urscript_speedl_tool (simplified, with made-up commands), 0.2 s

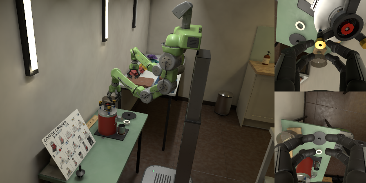R 13 761 2068, 0 100 0, 100 0 -5, 20, tips 19 -18 131, 18 18 130, -18 18 130, -18 -18 130. L -138 815 1695, -7 96 26, -97 0 -25, 26, tips 18 21 147, 18 -21 147, -18 -21 146, -18 21 146. Base. Camera 1811, 3 40 92, 100 -7 0

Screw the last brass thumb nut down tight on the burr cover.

right: speedl(in_tool([0.000, 0.000, 0.000, 0.00, 0.00, 0.00]), a=5)
right: rq_move(214)
right: set_thumb([0.000, 0.000, 0.000])
right: set_index([0.000, 0.000, 0.000])
right: set_middle([0.000, 0.000, 0.000])
right: set_ring([0.000, 0.000, 0.000])
left: speedl(in_tool([0.006, 0.030, 0.000, -0.55, -0.02, -2.00]), a=5)
left: rq_move(203)
left: set_thumb([0.000, 0.000, 0.000])
left: set_index([0.000, 0.000, 0.000])
left: set_middle([0.000, 0.000, 0.000])
left: set_ring([0.000, 0.000, 0.000])
set_base([0.000, 0.000, 0.00])
